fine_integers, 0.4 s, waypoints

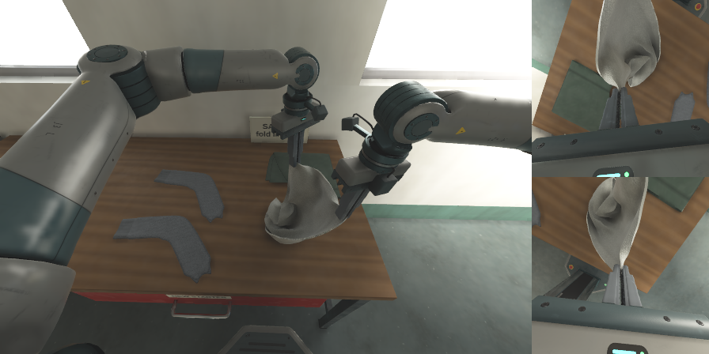R 408 -175 1038, 0 7 -100, 34 -94 -7, 4. L 591 -70 1037, -2 -7 -100, -61 79 -4, 4. Base. Head 2 46. Camera 137 1 1439, 69 3 -72, 4 -100 0
40785,-17462,103825,-30210,-5330,-165,445,59129,-7042,103651,9932,-29398,918,442,0,0,0,352,8029

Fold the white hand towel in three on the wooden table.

43212,-19128,110821,-29445,-9095,-1175,0,59260,-4144,110712,12187,-29156,1385,0,0,4,0,382,8036
